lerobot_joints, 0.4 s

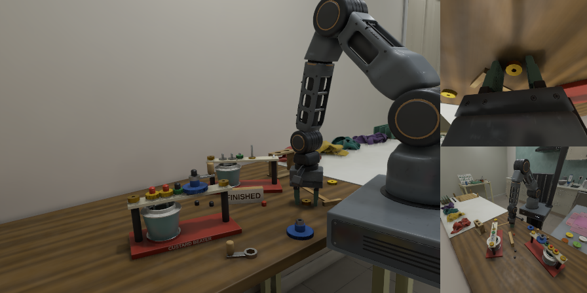R joints 12 35 133 -1 12 -127, 367 -67 16, 0 0 -100, 90 43 0, 43. Torso joints 576. Base. Camera -54 691 365, 71 -68 -19, -70 -71 -6
{"j1.pos": 12.2, "j2.pos": 34.8, "j3.pos": 133.1, "j4.pos": -0.6, "j5.pos": 11.9, "j6.pos": -126.9, "grip.pos": 46, "t1.pos": 575.6, "forward.pos": 0.0, "left.pos": 0.0, "turn_left.pos": 0.0}

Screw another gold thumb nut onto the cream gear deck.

{"j1.pos": 12.2, "j2.pos": 34.8, "j3.pos": 133.1, "j4.pos": -0.6, "j5.pos": 11.9, "j6.pos": -126.9, "grip.pos": 18, "t1.pos": 575.6, "forward.pos": -0.2, "left.pos": 0.0, "turn_left.pos": 0.0}
